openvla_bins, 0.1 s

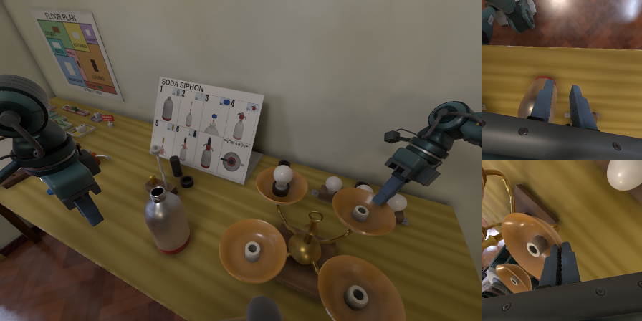R 325 91 500, -45 81 36, 79 19 58, 4. L -273 96 391, 0 78 63, -80 -38 46, 24. Base. Camera 529, 0 -77 -63

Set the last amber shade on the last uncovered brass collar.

128 128 128 127 127 129 55 128 128 128 128 128 128 56 128 128 128
